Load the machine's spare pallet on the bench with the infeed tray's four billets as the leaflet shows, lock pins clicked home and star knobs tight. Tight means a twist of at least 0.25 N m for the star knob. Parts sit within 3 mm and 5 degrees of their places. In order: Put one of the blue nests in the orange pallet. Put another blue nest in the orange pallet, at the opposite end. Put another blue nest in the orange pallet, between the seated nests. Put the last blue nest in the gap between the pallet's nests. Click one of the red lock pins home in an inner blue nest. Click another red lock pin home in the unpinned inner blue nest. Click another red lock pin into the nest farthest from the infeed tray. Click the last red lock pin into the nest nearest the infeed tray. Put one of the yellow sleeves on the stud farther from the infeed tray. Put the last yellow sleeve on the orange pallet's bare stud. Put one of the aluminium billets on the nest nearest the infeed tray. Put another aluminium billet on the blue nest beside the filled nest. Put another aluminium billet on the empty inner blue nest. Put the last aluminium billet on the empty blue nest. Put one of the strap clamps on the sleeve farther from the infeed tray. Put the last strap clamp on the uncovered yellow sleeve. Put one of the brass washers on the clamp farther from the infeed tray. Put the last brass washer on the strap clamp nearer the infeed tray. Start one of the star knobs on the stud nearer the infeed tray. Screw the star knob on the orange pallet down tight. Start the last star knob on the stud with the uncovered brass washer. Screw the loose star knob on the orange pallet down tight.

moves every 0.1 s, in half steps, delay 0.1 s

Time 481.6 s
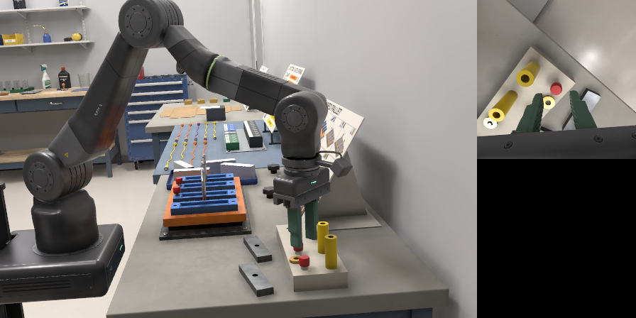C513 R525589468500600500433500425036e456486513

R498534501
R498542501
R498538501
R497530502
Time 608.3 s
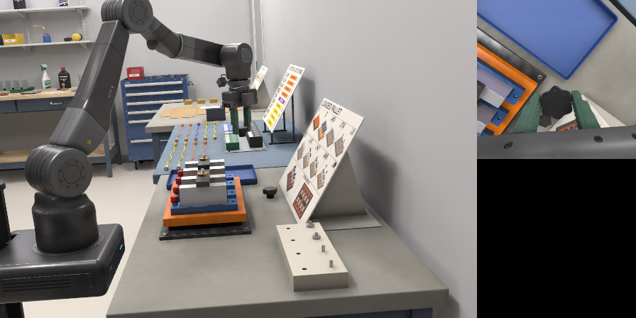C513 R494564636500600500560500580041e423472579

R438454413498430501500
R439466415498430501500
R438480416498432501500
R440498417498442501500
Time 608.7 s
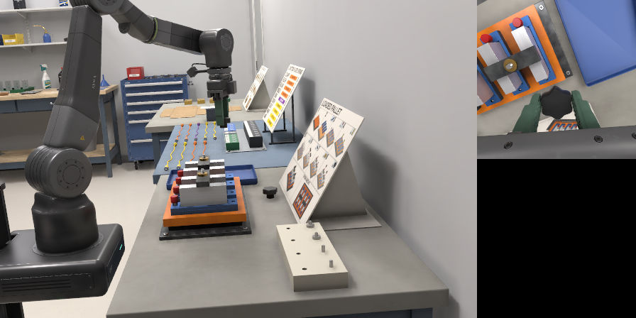C513 R481556618500600500513500599041e410463563

R445516425498458501500
R461526444500476500500
R475526464
R487516482
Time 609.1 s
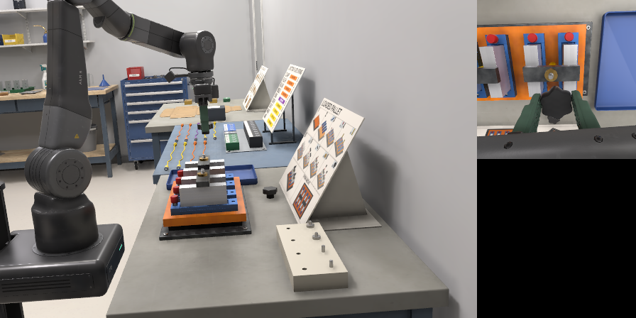C513 R470560604501600500486500599041e403460555

hold
hold
hold
hold
hold
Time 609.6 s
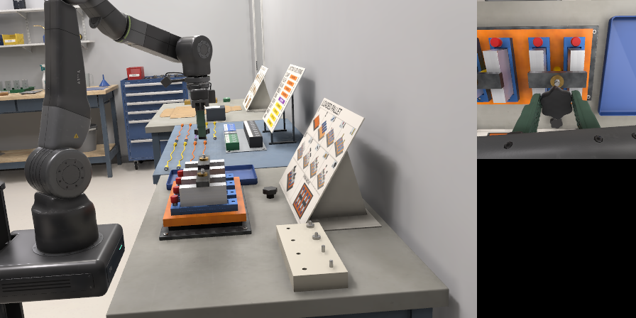C513 R469561603500600500487500599041e403460554

R500500500
hold
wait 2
R499516498
R499534498
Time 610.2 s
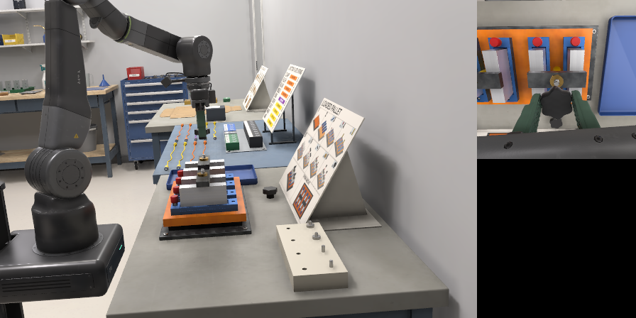C513 R469562603500600500487500599041e403460555

R500538500
R499534498
R499528498
R501522497
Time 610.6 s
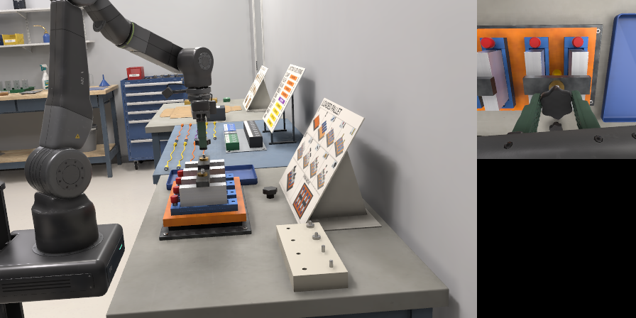C513 R469570603500600500487500599041e406461558

R499520498
R499518498
hold
hold
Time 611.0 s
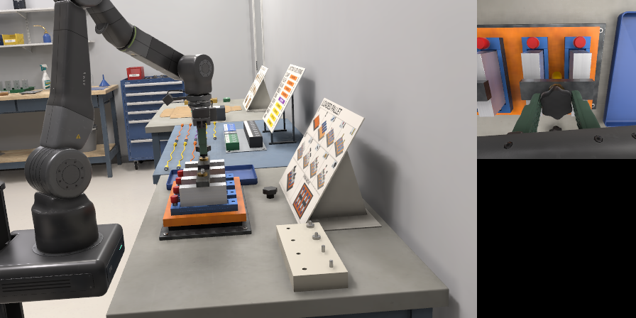C513 R469574603500600500487500599041e407462560

R502500499
hold
R502500499500506500500
R502500499500544500500
R502500499500586500500
R502500499500606500500
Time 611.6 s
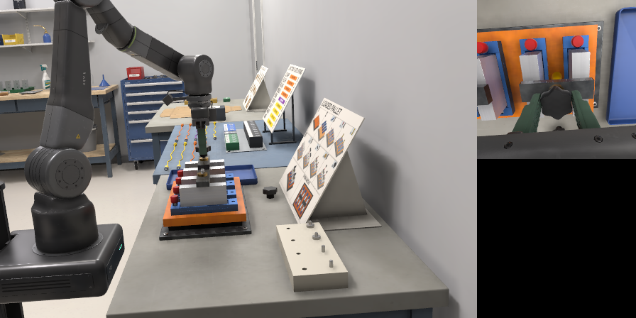C513 R469574603500600500508500600041e407462560

R501500497500610500500
R501500497500610500500
R501500497500610500500
R501500497500610500500
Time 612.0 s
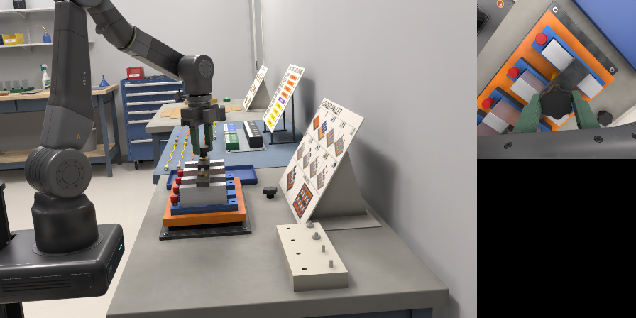C513 R469574603500600500577500564041e407462560

R501500497500610500500
R500500496500610500500
R500500496500610500500
R500500496500610500500
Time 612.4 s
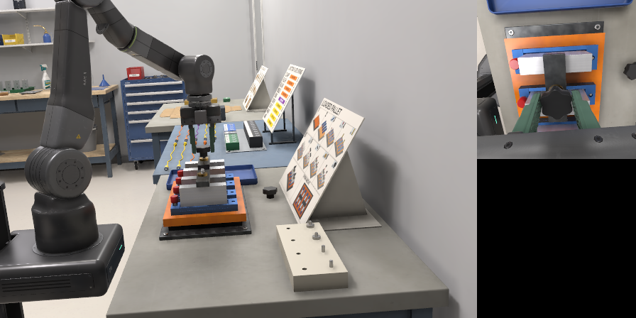C513 R470574603500600500599500489041e408462560

R498500497500610500500
R498500497500610500500
R498500497500610500500
R498498497500608500500
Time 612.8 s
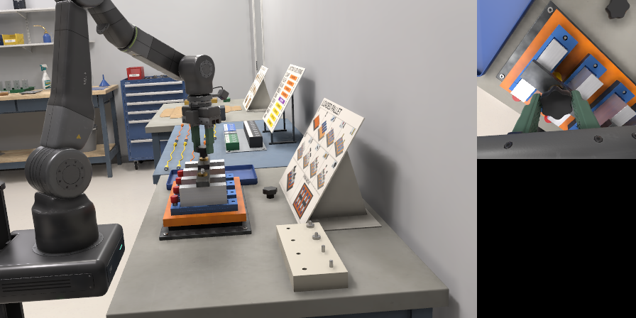C513 R470574603500600500560500420041e408462560

R498498497499608498500
R498498497499610498500
R496498498500610500500
R496498498500608500500
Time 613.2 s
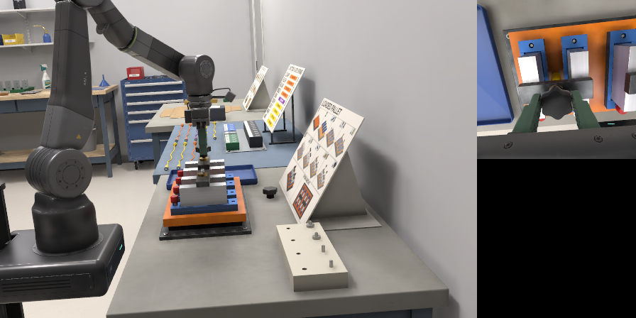C513 R470574603500600500484500401041e408462560

R497498499500608500500
R497498499500610500500
R497498499500610500500
R497498499500608500500
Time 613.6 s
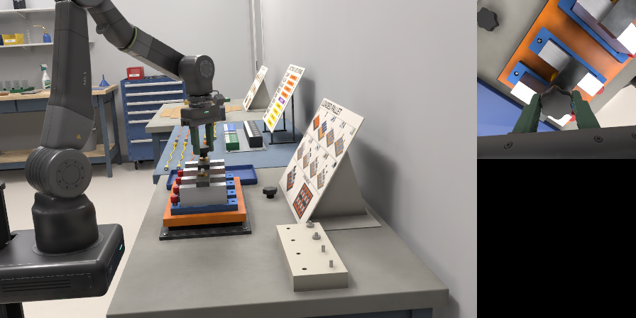C513 R470574603500600500418500443041e408462560

R497498499500608500500
R498498501500610500500
R498498501500602500500
R500498500500564500500
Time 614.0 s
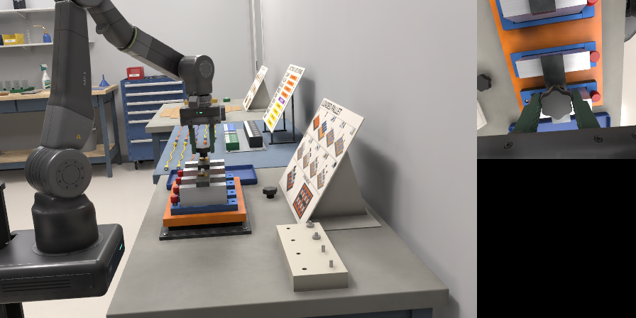C513 R469574603500600500402500519041e408462560

R500498500500524500500
hold
hold
R500498500500500500514
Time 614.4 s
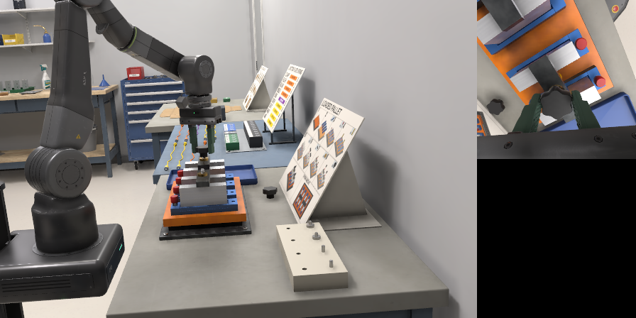C513 R469574603500600500407500538041e408462560

R500498500500500500510
hold
hold
R499500498500496500500
R499500498500484500500
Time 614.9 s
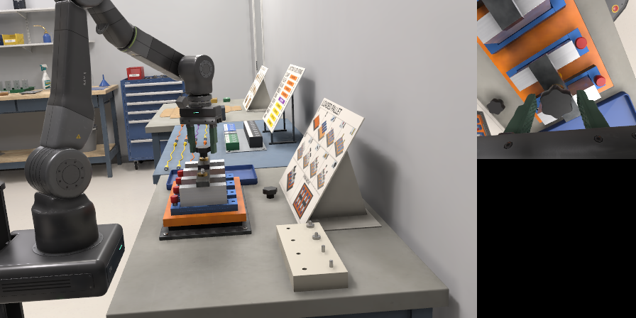C513 R470574603500600500407500538052e408462560

R499500498500466500500
R499500498500434500500
R499500498500406500500
R499498498500392500500
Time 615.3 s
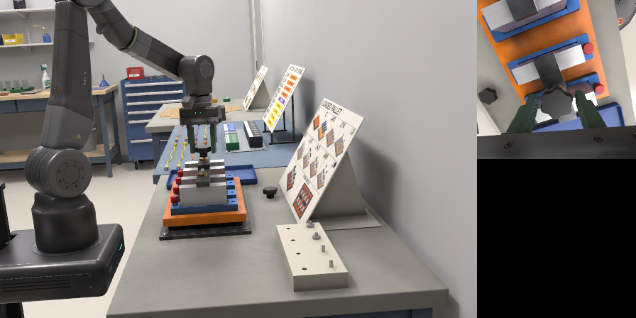C513 R470574603500600500400500502051e408462560

R499498498500390500500
R499498498500390500500
R501500497500390500500
R501500497500390500500
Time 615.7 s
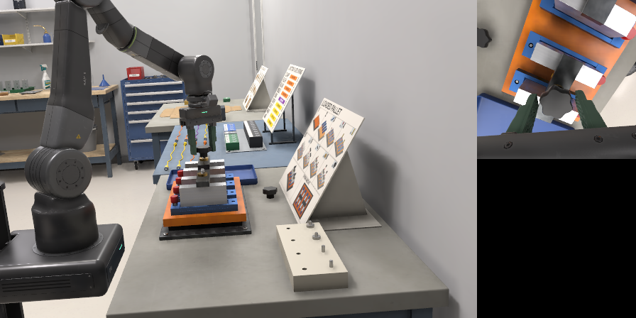C513 R470574603500600500429500429051e407462560

R499500498500390500500
R499498498500390500500
R499498498498390501500
R499500498498390501500
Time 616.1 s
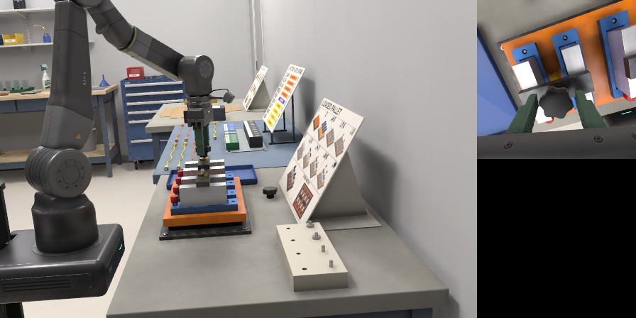C513 R470574603500600500503500400051e407462560

R500500500500390500500
R499498498500390500500
R499498498500390500500
R499500498500390500500
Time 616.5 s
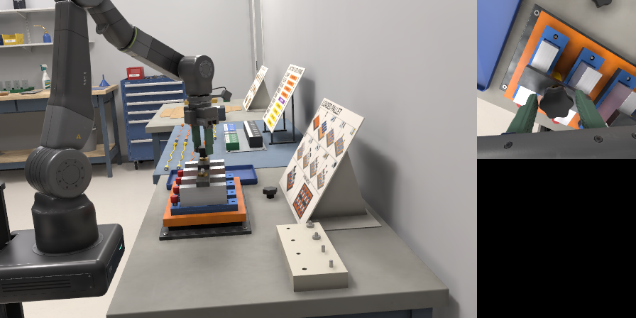C513 R470574603500600500575499434051e407462560

R499500498500390500500
R499498498500390500500
R499498498500390500500
R499500498500390500500
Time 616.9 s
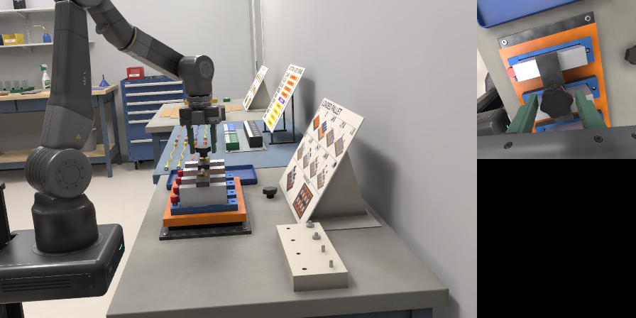C513 R470574603500600500600500509051e407462560

R499500498500390500500
R499500498500390500500
R501498497500390500500
R501498497500390500500
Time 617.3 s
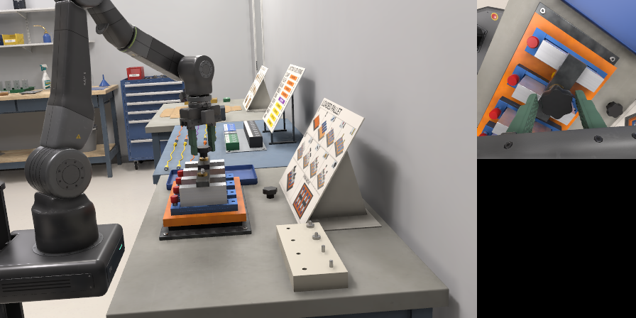C513 R469574603500600500562500579051e408462560

R499498498500394500500
R499500498500412500500
R500500500500436500500
R500500500500466500500
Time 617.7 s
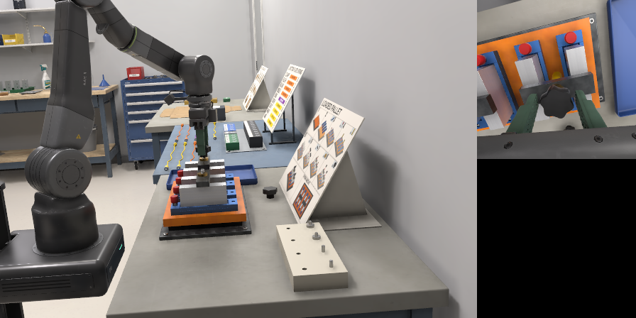C513 R470574603500600500496500600051e408462560

R499498498500488500500
hold
R499498498500500500479
hold
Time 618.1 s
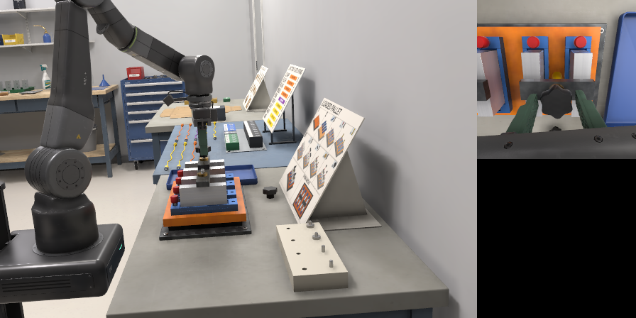C513 R470574603500600500486500599051e408462560

hold
hold
hold
hold
R499500498500508500500
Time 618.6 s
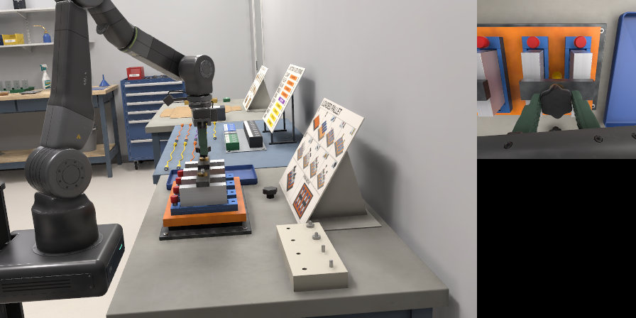C513 R470574603500600500486500599041e408462560

R499500498502546499500
R499500498502586499500
R499500498500604500500
R499500498500608500500
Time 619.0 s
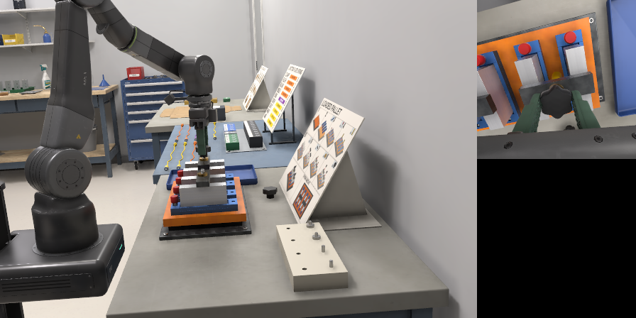C513 R470574603500600500528500596041e408462560

R499500498500610500500
R499500498500610500500
R499500498499608498500
R499500498499608498500
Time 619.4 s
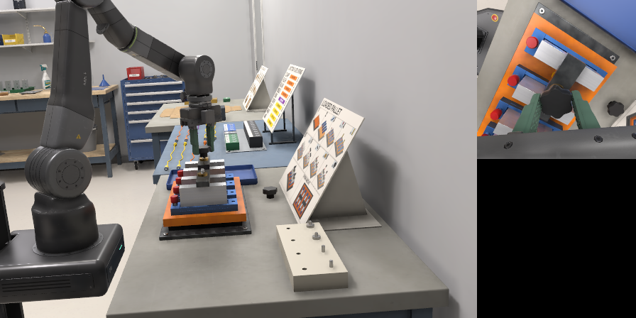C513 R470574603500600500589500547041e408462560

R499498498500610500500
R499498498500610500500
R499498498499608498500
R499498498499608498500
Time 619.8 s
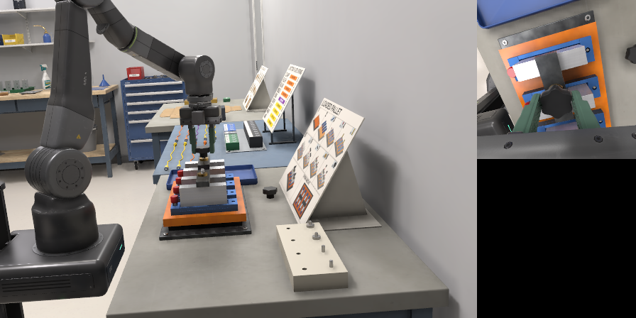C513 R470574603500600500595500468041e408462560

R499498498499608498500
R501498497499610498500
R501498497499610498500
R501498497499608498500
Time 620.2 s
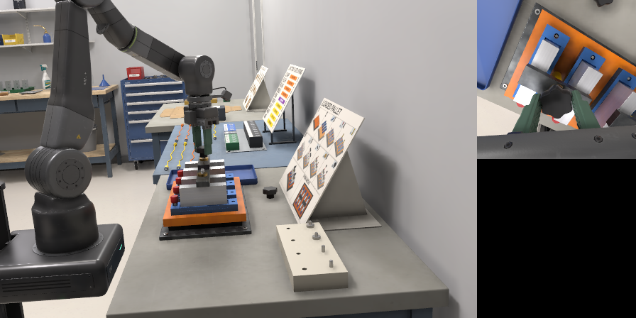C513 R469574603500600500543500410041e408462560

R501498497499608498500
R501498497499610498500
R501498497499610498500
R501498497499608498500
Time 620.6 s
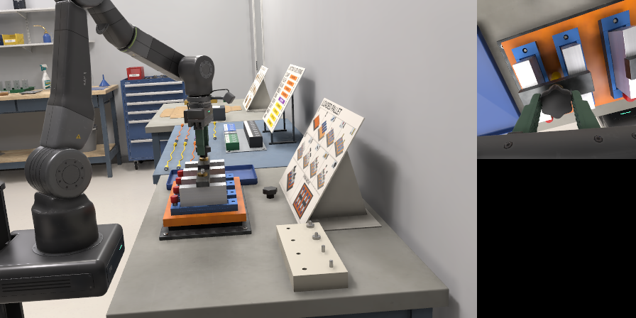C513 R469574603500600500465500407041e408462560

R501498497500608500500
R501498497500610500500
R501498497500610500500
R501498497500608500500
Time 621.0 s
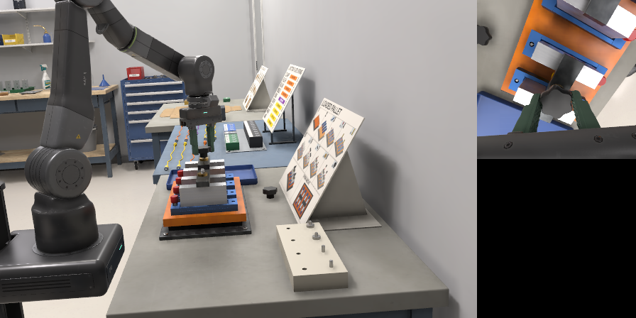C513 R470574603500600500408500461041e408462560

R501498497500608500500
R501498497500602500500
R499498498500564500500
R499498498500524500500
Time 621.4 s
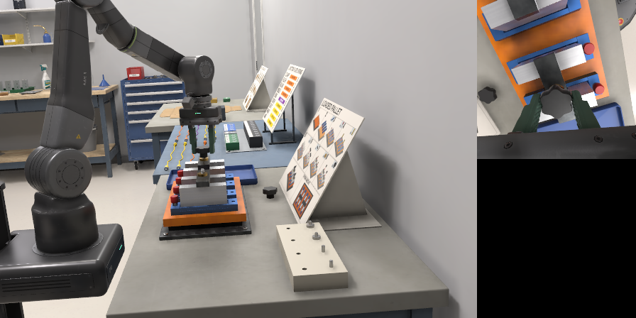C513 R470574603500600500406500534041e408462560

hold
hold
R501498497500500500514
R501498497500500500510
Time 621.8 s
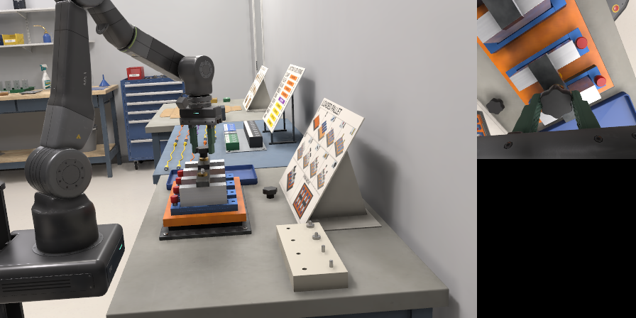C513 R470574603500600500407500538041e408462560

hold
R499498498
R499498498500498500500
R499500498500484500500
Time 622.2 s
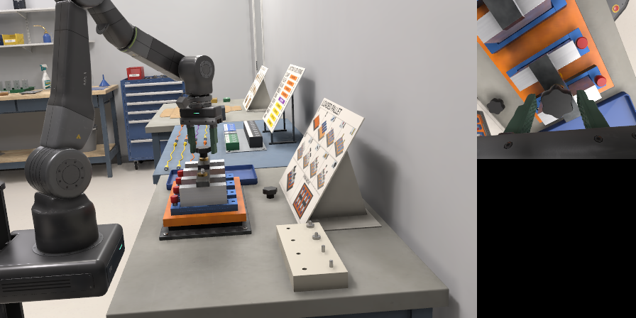C513 R470574603500600500407500537055e408462560

R499502498500466500500
R499502498500434500506
R499500498500406500500
R499498498500392500500
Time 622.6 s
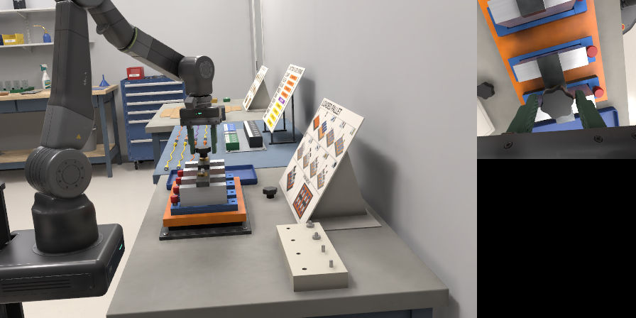C513 R470574603500600500400500492051e408462560

R499498498500390500500
R499498498500390500500
R499500498500390500500
R499500498500390500500
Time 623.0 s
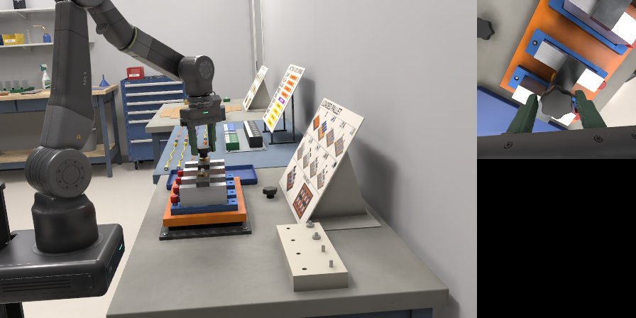C513 R470574603500600500437500422051e408462560

R499500498498390501500
R499498498498390501500
R499498498500390500500
R499498498500390500500
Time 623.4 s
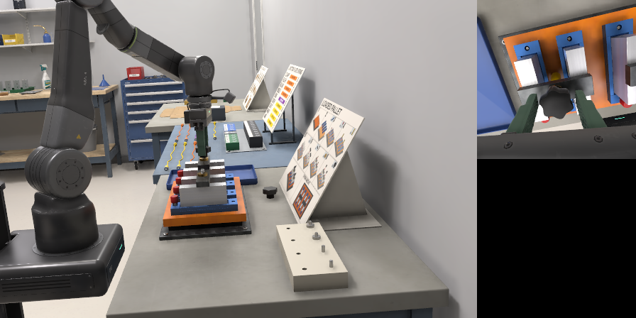C513 R470574603500600500514500401051e408462560

R499500498500390500500
R499500498500390500500
R499498498500390500500
R499498498500390500500
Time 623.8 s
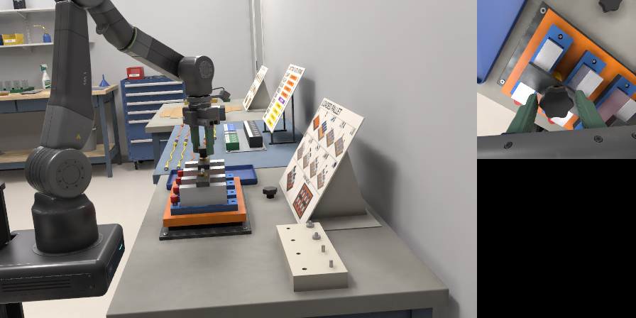C513 R470574603500600500581500442051e408462560

R499500498500390500500
R499500498500390500500
R499498498500390500500
R501498497500390500500
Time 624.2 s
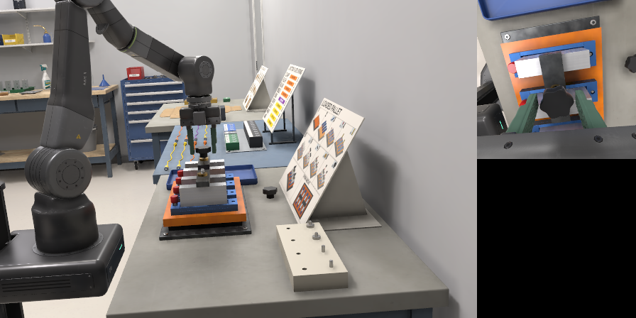C513 R469574603500600500598500519051e408462560

R501500497500390500500
R499500498500390500500
R499498498500392500500
R499498498500392500500
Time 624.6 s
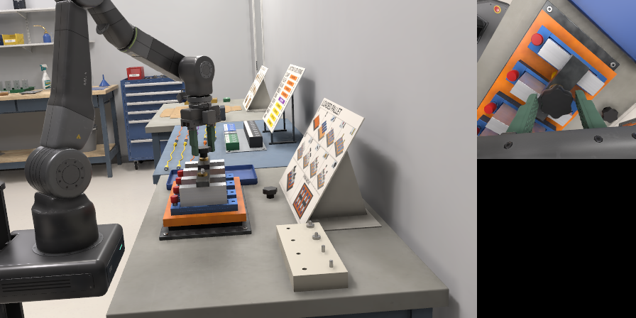C513 R470574603500600500554500584051e408462560

R500500500500394500500
R500500500500412500500
R499498498500434500500
R499498498500464500500
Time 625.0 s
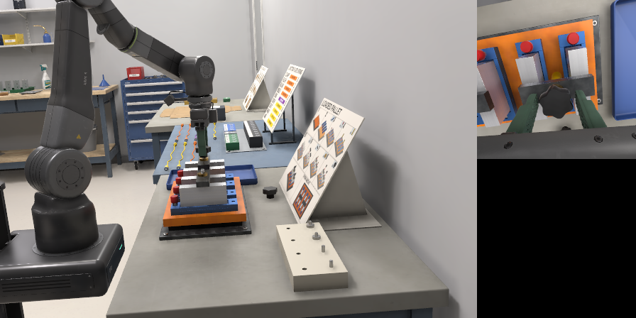C513 R470574603500600500491500600051e408462560

hold
hold
R499500498500500500479
hold
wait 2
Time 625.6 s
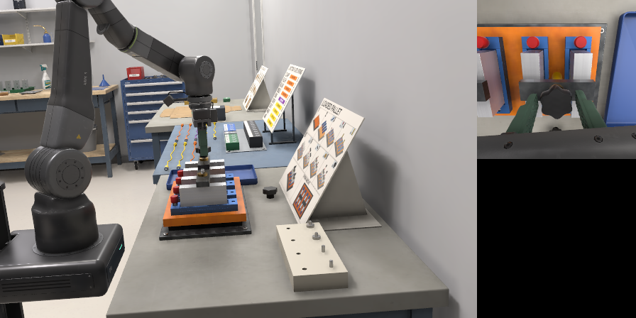C513 R470574603500600499486501599051e408462560

hold
R499498498
R499498498502508499500
R499498498502546499500
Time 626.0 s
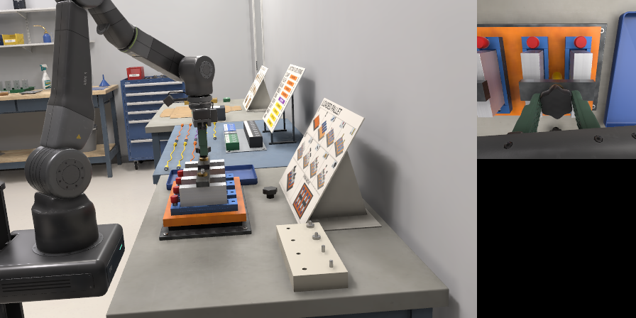C513 R470574603500600500488500599041e408462560

R499498498500586500500
R499498498500604500500
R499498498500608500500
R499498498500608500500
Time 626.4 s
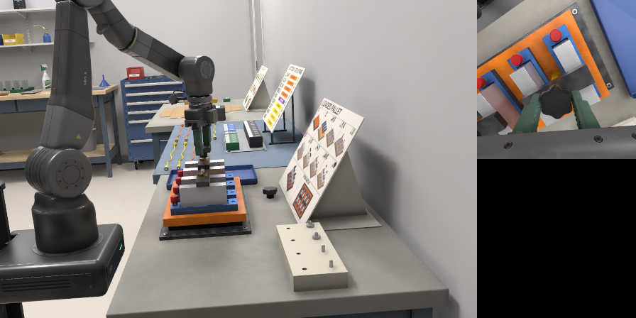C513 R470574603500600500555500584041e408462560

R499498498500608500500
R499498498500610500500
R499498498499610498500
R499498498499610498500
